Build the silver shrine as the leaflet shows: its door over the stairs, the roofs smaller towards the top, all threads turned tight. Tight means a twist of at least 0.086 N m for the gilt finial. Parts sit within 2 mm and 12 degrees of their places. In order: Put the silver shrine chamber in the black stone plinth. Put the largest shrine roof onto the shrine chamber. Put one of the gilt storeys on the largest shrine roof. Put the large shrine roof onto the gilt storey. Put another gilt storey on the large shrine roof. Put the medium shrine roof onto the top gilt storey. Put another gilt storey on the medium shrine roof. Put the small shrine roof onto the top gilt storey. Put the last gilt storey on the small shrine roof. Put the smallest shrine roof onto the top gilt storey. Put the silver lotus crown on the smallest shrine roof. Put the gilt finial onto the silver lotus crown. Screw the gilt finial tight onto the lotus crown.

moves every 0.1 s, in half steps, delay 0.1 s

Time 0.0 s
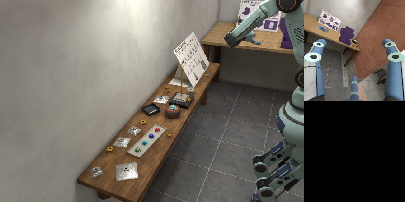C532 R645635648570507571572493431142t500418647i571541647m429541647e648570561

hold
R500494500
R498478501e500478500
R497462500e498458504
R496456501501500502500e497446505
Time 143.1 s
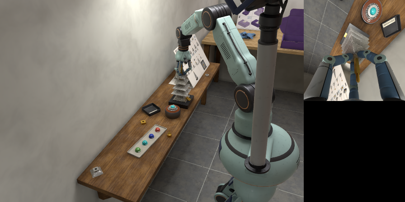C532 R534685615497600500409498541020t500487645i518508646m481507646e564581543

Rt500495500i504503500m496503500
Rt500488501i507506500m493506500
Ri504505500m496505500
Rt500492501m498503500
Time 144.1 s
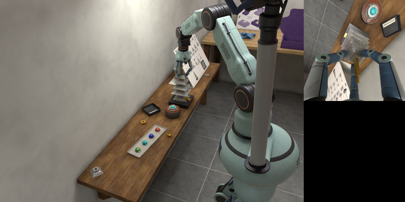C532 R534683615498600500409498541040t500472647i524514646m475514646e564581543

R497416498
R490410493
R468438476500498500500
R443480459500494500500
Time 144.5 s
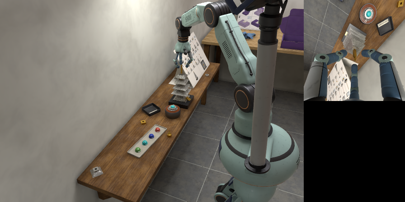C532 R531666613497600501408497540043t500471647i525515646m475515646e565575537

R428518445498494499500
R422540441498494499500
R424554442500494500500
R425560443500494500500
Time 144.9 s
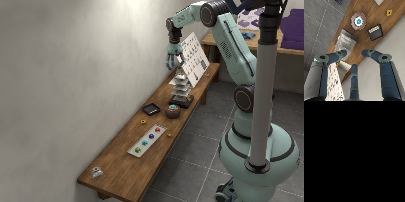C532 R515674601498600500407498536043t500471647i525515646m475515646e557575532

R428560445500494500500
R428562445500494500500
R430566444500494500500
R433566446
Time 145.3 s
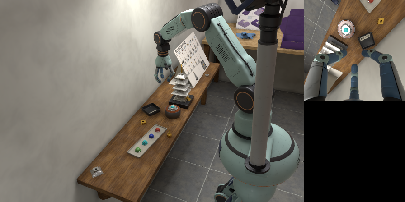C532 R499688588499600500405499531043t500471647i525515646m475515646e547580530

R434566447500496500500
R433568446500494500500
R433568446499494502500
R433568446499494502500
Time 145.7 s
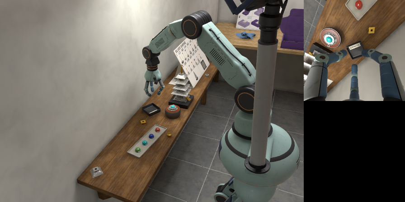C532 R484702576500600500404500528043t500471647i525515646m475515646e537588529

R436570448500494500500
R438574452500494500500
R458572467500494500500
R480562483
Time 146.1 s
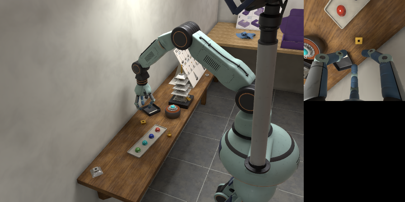C532 R472718566501600500403501524043t500471647i525515646m475515646e526600527

R494538495500498503500
hold
hold
hold
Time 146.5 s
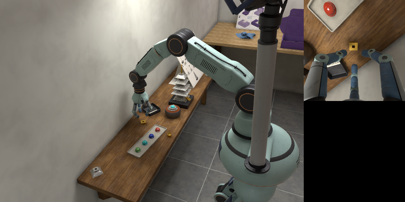C532 R471723566500600500403500523043t500471647i525515646m475515646e525602528

hold
hold
hold
R504524498
R505544496
